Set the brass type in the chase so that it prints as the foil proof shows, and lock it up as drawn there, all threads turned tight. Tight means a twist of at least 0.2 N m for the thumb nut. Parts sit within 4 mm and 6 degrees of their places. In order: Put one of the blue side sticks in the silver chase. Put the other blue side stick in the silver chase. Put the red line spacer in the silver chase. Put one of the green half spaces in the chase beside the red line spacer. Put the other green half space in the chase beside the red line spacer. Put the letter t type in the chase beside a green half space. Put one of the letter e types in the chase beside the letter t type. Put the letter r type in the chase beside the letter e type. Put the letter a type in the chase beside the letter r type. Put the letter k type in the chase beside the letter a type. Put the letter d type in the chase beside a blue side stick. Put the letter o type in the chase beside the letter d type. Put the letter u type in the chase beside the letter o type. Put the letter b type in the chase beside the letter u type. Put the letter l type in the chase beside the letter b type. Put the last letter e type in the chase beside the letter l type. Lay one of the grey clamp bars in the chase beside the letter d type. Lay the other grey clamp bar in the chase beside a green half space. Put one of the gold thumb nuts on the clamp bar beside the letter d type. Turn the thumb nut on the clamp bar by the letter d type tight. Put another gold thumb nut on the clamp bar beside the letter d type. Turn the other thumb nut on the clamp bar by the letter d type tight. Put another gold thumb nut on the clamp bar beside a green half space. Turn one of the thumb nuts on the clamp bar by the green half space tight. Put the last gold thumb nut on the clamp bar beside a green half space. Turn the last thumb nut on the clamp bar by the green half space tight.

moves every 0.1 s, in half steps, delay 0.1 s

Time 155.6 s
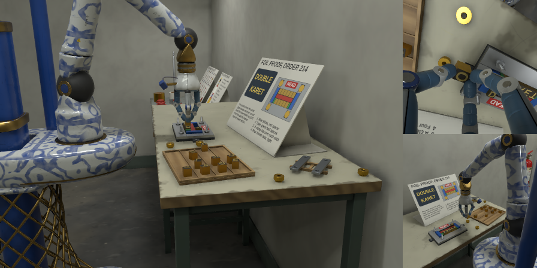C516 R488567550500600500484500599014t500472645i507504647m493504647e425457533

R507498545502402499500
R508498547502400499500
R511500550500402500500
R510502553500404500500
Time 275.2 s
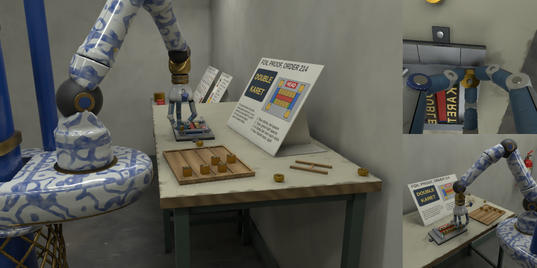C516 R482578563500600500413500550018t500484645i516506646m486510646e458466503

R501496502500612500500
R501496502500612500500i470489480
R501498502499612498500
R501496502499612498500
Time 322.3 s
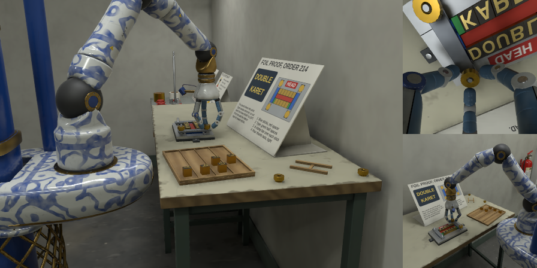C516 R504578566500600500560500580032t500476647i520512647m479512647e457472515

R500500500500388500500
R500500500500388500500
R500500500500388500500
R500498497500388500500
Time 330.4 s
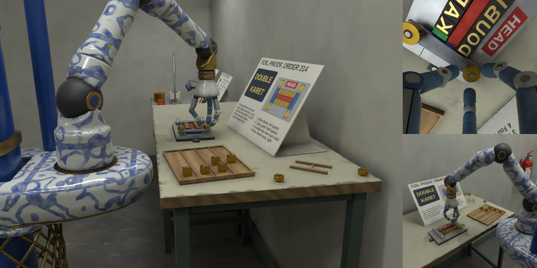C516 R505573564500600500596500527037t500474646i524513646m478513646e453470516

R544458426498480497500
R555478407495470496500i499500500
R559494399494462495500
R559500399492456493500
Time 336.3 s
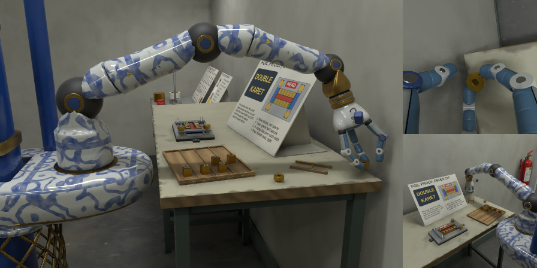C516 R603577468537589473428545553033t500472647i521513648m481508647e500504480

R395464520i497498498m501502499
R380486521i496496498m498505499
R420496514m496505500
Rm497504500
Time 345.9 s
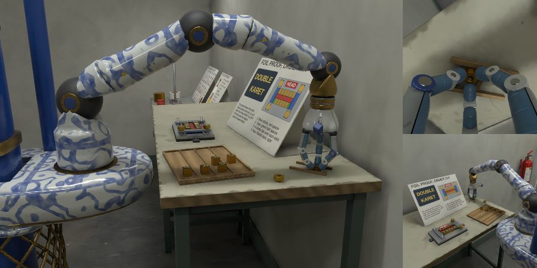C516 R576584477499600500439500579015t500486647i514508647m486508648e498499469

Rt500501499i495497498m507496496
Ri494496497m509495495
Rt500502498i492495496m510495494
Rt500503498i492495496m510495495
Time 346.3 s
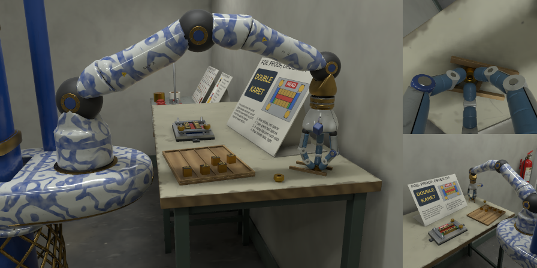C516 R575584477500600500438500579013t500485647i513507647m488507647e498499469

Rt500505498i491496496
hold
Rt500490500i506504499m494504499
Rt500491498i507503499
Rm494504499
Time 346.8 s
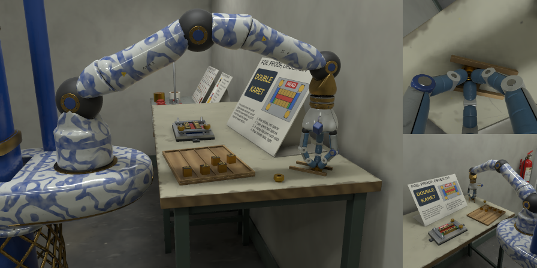C516 R575584477500600500438500579007t500487645i509505645m491506645e498499469

Rt500494500i508504500m493504500
Rt500498502i507504502m493504502
Ri504503502m495502502
hold
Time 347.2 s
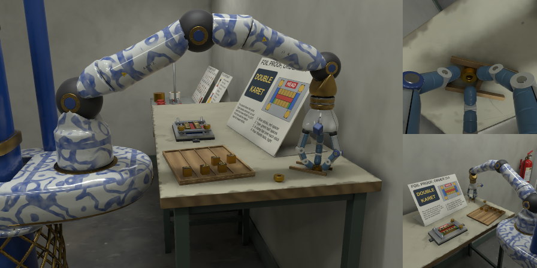C516 R575584477500600500438500579027t500476645i519510645m483511644e498499469

Rm499500502
Rm500500501
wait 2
R502500499
R502500496
R502502496
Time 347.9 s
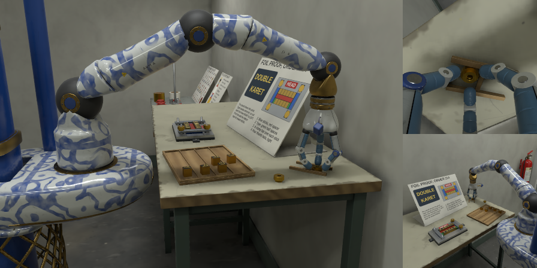C516 R576584477500600500438500579030t500477646i520511646m480512647e498499469

R500504497
hold
Ri499500500
Ri499500501
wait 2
Rt500509500i493497500m507496500
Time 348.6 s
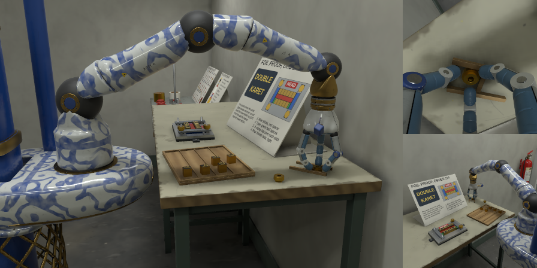C516 R576584476500600500438500579030t500477646i519511647m480512647e498499469

Ri493497501
Rm507496500
hold
Ri498499500m507496499
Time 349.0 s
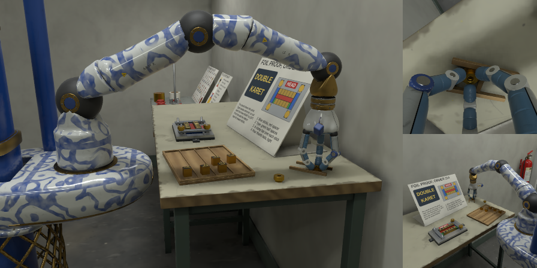C516 R576584476500600500438500579016t500486646i514508648m485508647e498499469

Rm509495498
Rm510494497
Rm511494496
Rt500502501m510494495
Rt500503501m508496495
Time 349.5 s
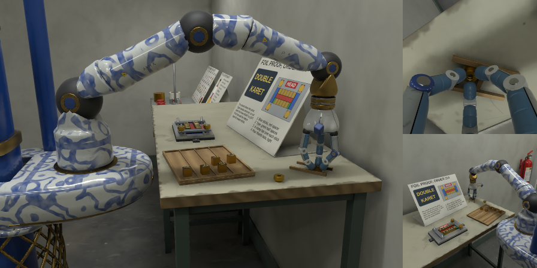C516 R576584477500600500438500579013t500485646i515508648m489506648e498499469

Rt500505500m505497496
Rt500506499m502499497
R500504500500502500500t500506497m501499497
R504504502500514500500
R508502504500528500500
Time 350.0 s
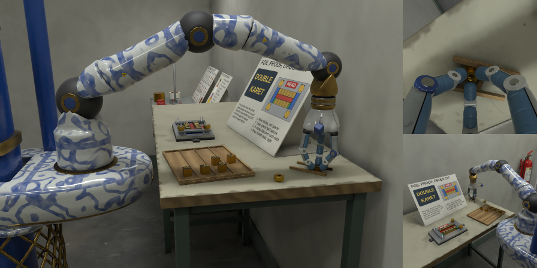C516 R576584476500600500440500580013t500488647i515509648m489507646e498500469

R512502503500536500500t500497499m499500502
R516502501500538500500t500494499m500499502
R519502495500538500500t500492500m501498502
R518502491500536500500t500497501i497498500m500499502
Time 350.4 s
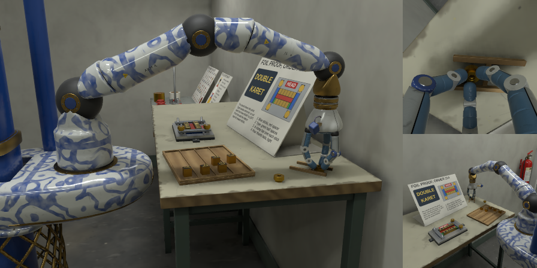C516 R579584477500600500462500592014t500485646i515509648m489506646e500503471

R519502488500536500500t500502501i496498500m499500502
R519504485499536498500i495498500m498501502
R519504485499538498500
R516506488500538500500
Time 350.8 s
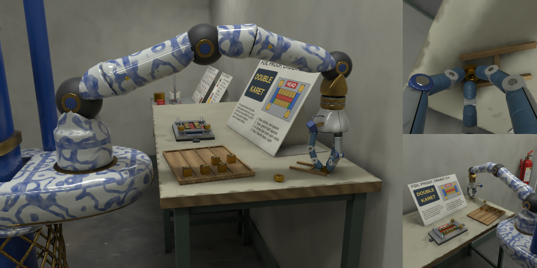C516 R582584474500600500487500599014t500485647i515508650m490506647e502508472

R513506490500538500500t500501500m498501498
R510506493500534500500m494502499
R506504495500522500500m493502499
hold
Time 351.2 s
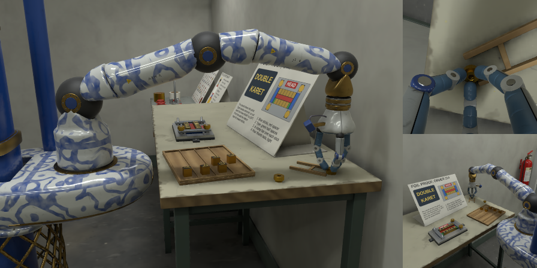C516 R584584473500600501510499600013t500486647i514507650m488507646e503512472

Rm498500500
R500502500i497498500m503499500
Ri496498500m505498500
Rt500497500i503502497m502500500
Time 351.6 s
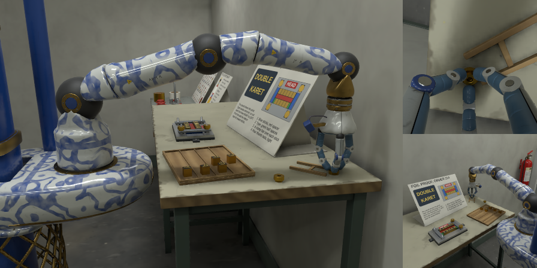C516 R585584473500600501514499599014t500486647i512507649m484508647e504512472

Rt500491500i509505496m497503500
R500500497t500488499i513508495m493506499
R499498498t500492500i510506499m492506500
Ri505503501m495503500
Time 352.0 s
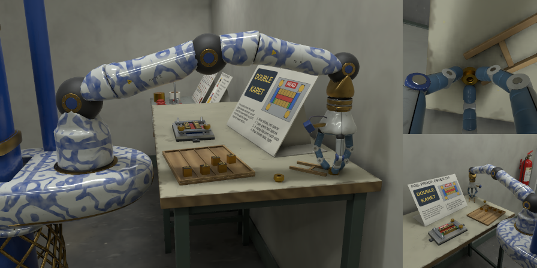C516 R585584472500600501513499599029t500477646i520511645m481511646e504512472

Rm499500500
Ri499499501
R500500500
R501502502
R502506503
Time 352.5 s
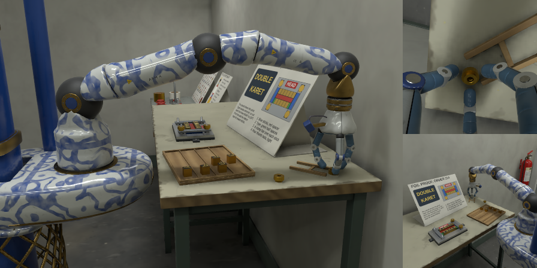C516 R585584472500600501514499599035t500475647i522513647m478513646e504512472

R502506503
R503506500
R500504500
R500504500
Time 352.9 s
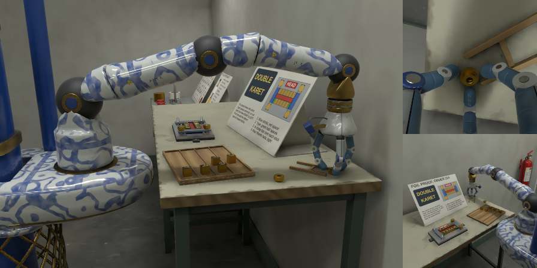C516 R585586473500600501513499599034t500475647i522512647m478512646e504514472

R500502500
R500504500
hold
R500502500
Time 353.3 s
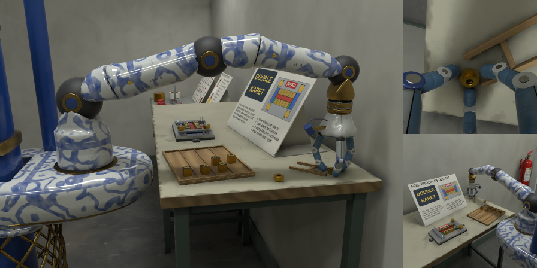C516 R585586473500600501513499599034t500475647i522512647m478512646e504514472

R500500500
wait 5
R500498500
R500496500
hold
hold
hold
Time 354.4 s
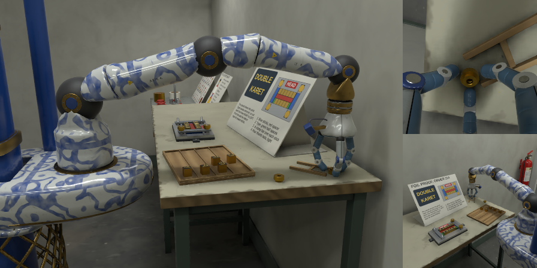C516 R585586473500600501513499599034t500475647i522512647m478512646e504513472

Rt500505500i496498500m504498500
hold
Rt500505500i495498500m504498500
Rt500505500i495498500m504498500
Rt500505500i495497500m504498500
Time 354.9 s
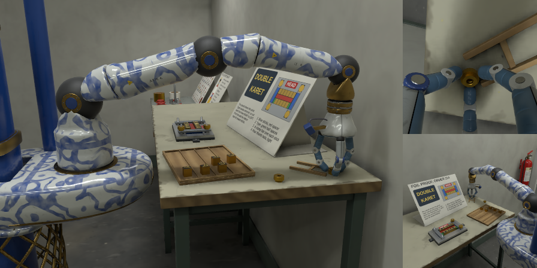C516 R585586473500600501513499599024t500481647i517510647m482510647e504514472

Rt500503500i495497500m504498500
Rt500503498i496497498m504498498
Rt500507496i491495495m509495495
Rt500511494i486492491m513492492
Rt500511495m513492493
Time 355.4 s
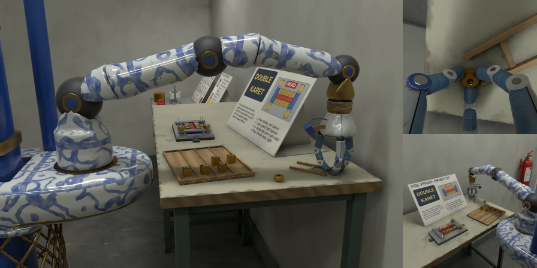C516 R585586473500600501513499599021t500482647i516509647m484510647e504513472

Ri487493493
hold
hold
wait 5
R500490500
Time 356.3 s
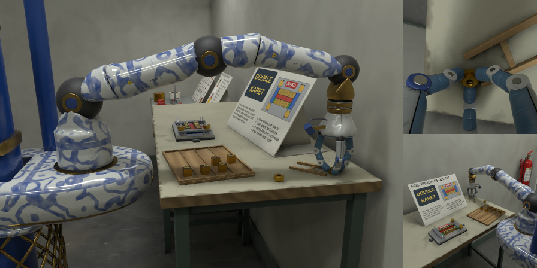C516 R585586473500600501513499599019t500483646i515508646m484509646e504513472

R500482500499502498500
R497474500500508497500
R494474499506514495500
R490476497512522493500
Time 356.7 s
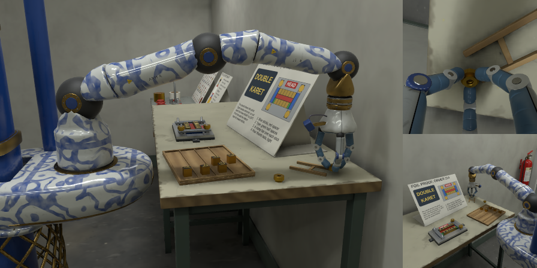C516 R585582473501600501517499598019t500483646i515508646m484509646e502509471

R486480495514530492500
R485486497517532492500
R486492495518532491500
R486496495520532493500i487495494m513492493
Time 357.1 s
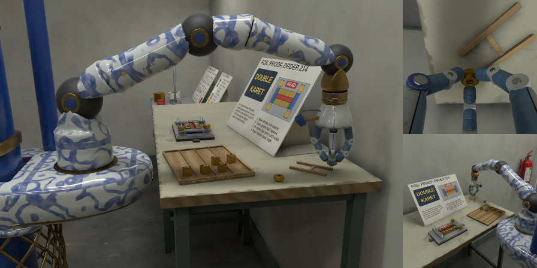C516 R583579473509599511537487592019t500483646i515508646m484509646e497497466

R486496495518530494500
R488498497519530495500
R488498497521530494500
R486498495522530496500
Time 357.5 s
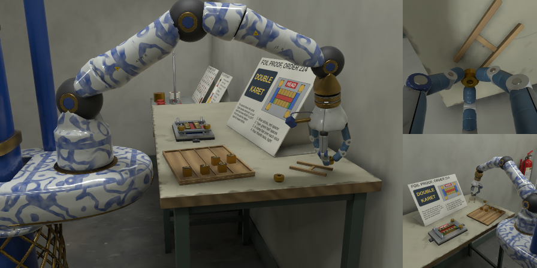C516 R580578472517596521556473578019t500483646i514509646m484509646e492491462

R486498495522530499500
R486500495522530499500
R486502495523530497500
R488500497524528499500
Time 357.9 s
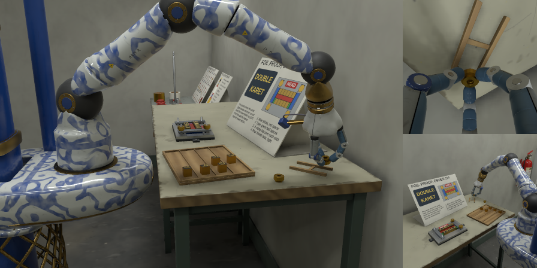C516 R578578472525592531570460559019t500483646i514509646m484509646e487486456

R486500495526528501500
R488500497526528501500
R486498495524526502500
R485500497525526503500
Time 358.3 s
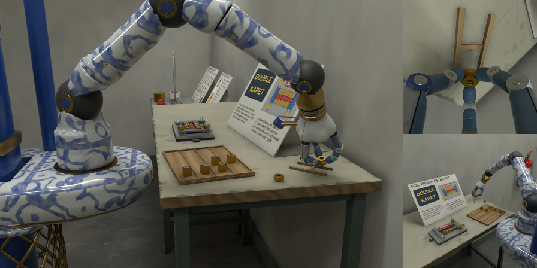C516 R575578471533585541580452535019t500483646i514509646m484509646e483484450

R486500498527524502500
R488502497528524504500
R488502497528524504500
R488502497529524505500
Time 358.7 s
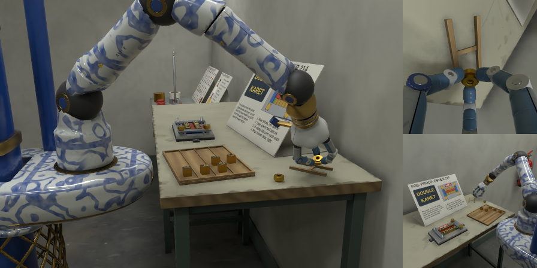C516 R572578471540577550586449510019t500483646i514509646m484509646e480485443

R488504497529524505500i488493494
R486508495529522505500
R486510495528520507500
R489514496526518508500
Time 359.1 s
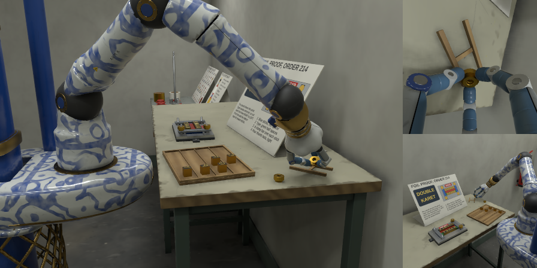C516 R570579470546567558587453485019t500483646i515509646m484509646e477487435

R494516499522514506500
R497514500515508503500
R497510500508504501500
hold
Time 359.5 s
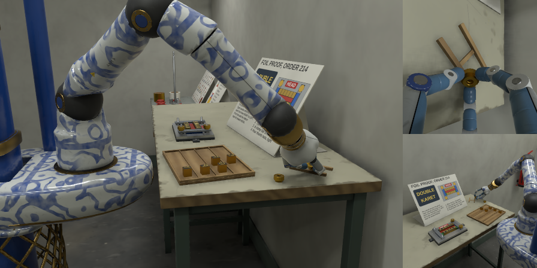C516 R569582470549561562587460471019t500483646i515509646m484509646e477490431

hold
hold
R501500502
R501504502
R502506503
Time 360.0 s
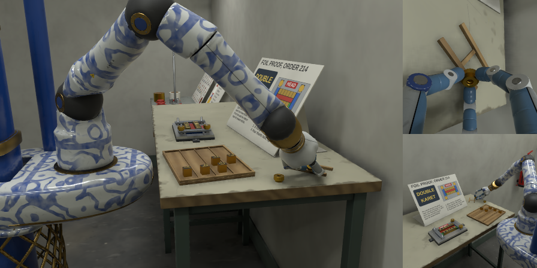C516 R569583470549560563587460470019t500483646i515509646m484509646e477491430

R502506503
R501506502
R500504500
R500502500
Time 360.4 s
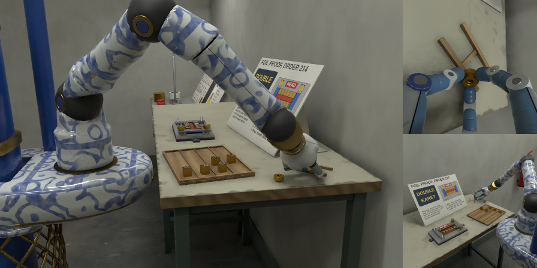C516 R569584471549560563587460470019t500483646i515509646m484509646e477492430

R500502500
R500502500
R500502500
R500502500
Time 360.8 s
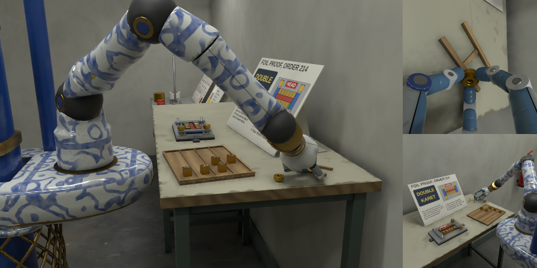C516 R569585471549560563587460470019t500483646i515509646m484509646e478493429

R500502500
R500502500
hold
R500500500
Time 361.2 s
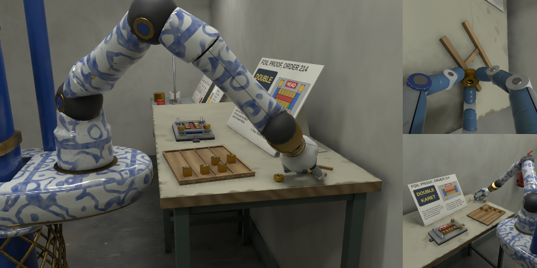C516 R569585471549560563587460470019t500483646i515509646m484509646e478493429

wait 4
Rt499509496i487494493m514492492
Rt500506498i491496496m509495496
R501498502t500501499i498499499m502499499
Rt500499500i501500500m499500500
R501498502t500499500i501501500m499501500
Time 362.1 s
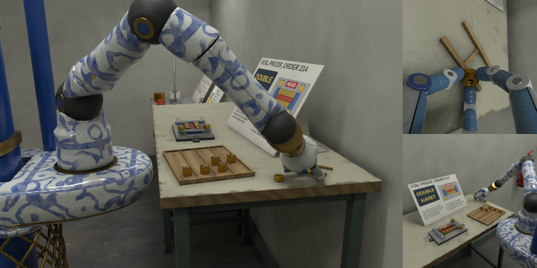C516 R569585471549560563587460470021t500482646i515509647m483510646e478493429

Rt500498500i502501500m499501500
R500496500t500498500i502501500m498501500
R500494500t500496500i503502500m497502500
Ri504502500
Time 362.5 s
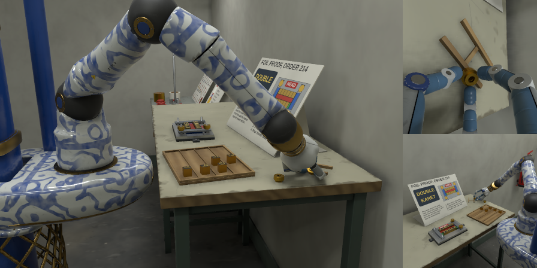C516 R570584471549560563587460470027t500479647i518510647m481511647e478493430

Rt500497500m498501500
hold
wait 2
R499494498498500501500t500496500i503502500m497502500
R498490497495500504500t500494500i505503500m495503500
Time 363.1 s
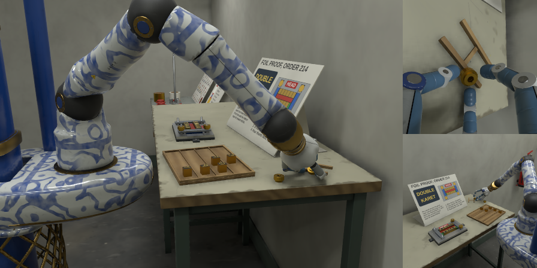C516 R570584471549560563587460470032t500476647i521512647m479512647e478492430

R496488498490498507500
R498486497484498509500
R499488498478498514500
R500490500473498518500
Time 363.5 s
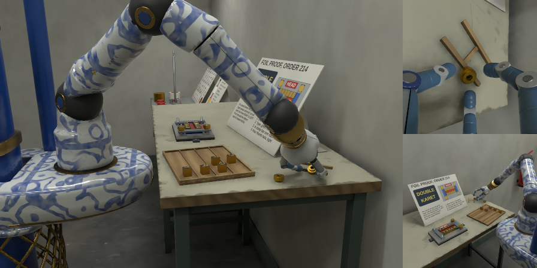C516 R569582470545568558589463474043t500470647i526515647m474515647e478486438

R501490502470498520500
R503490500470498520500
R501490502470498520500
R502492503469498522500
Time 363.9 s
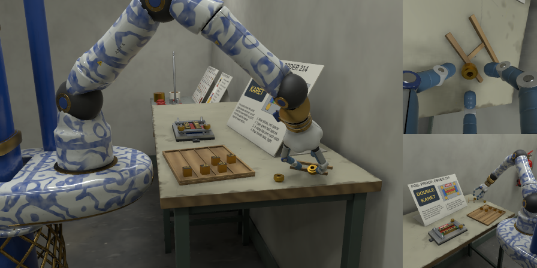C516 R569580470533584543594471483044t500470647i526515647m474515647e482481453

R506494505469498522500
R508498507470498520500
R505502506471498522500
R505504506470498523500
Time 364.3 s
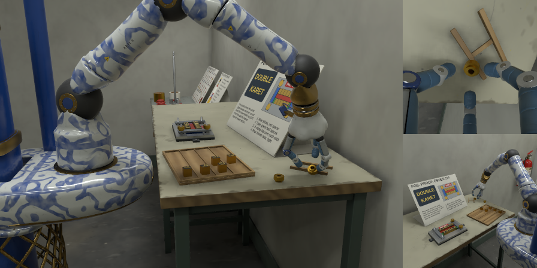C516 R569580470519595525598483489044t500470647i526515647m474515647e486483466

R505506506469496522500
R505504506472496519500
R504504505478498517500
R504504505484500512500
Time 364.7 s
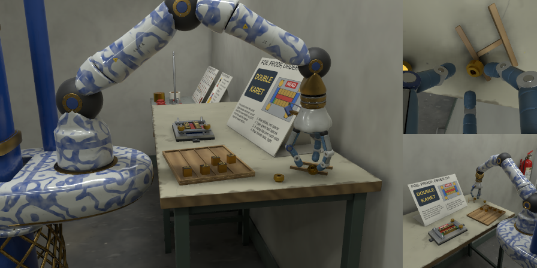C516 R570580471506600507600495494044t500470647i526515647m474515647e491487474

R502504503489500506500
hold
hold
R499500498
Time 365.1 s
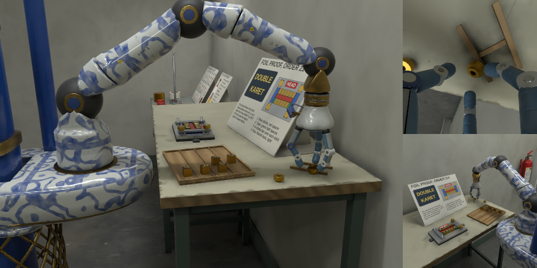C516 R570581471500600499600500494044t500470647i526515647m474515647e493491478

hold
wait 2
R498502501
hold
hold
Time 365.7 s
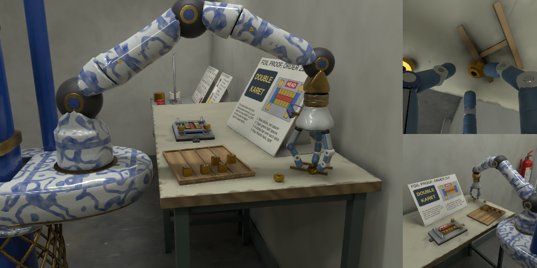C516 R570581471500600499600500494044t500470647i526515647m474515647e493491478

hold
R502504503
R506508505
R505514506501500502500
R501516502
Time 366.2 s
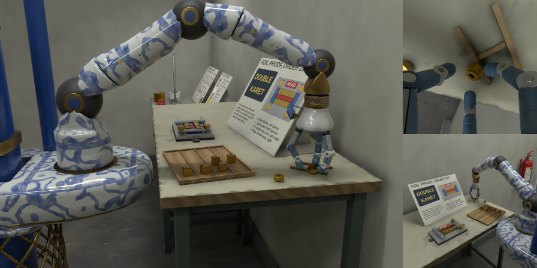C516 R571583472500600499600500494044t500470647i526515647m474515647e494493478

R500514500
R499512498
R499508498
R498504497
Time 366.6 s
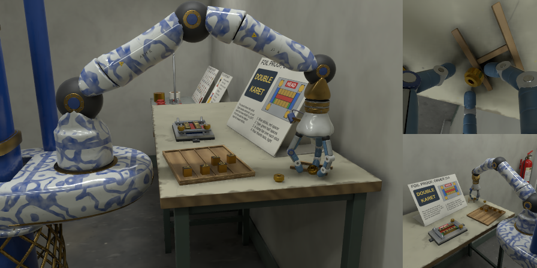C516 R571586472500600500600500494044t500470647i526515647m474515647e495494478

hold
R498498497
hold
R499496498
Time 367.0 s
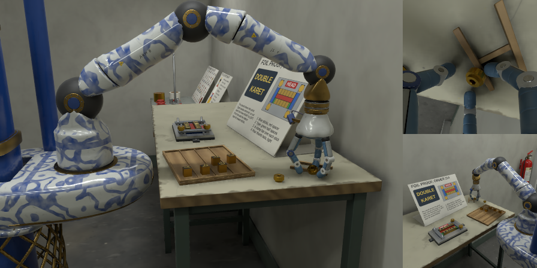C516 R570586471500600500600500494044t500470647i526515647m474515647e495493478

R499496498
R498494497
R496494495
R496494495
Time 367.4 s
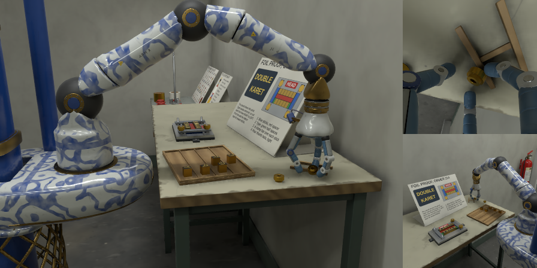C516 R570585471500600500600500494044t500470647i526515647m474515647e494492477

R496494495
R497494492
R497494492
R495496494
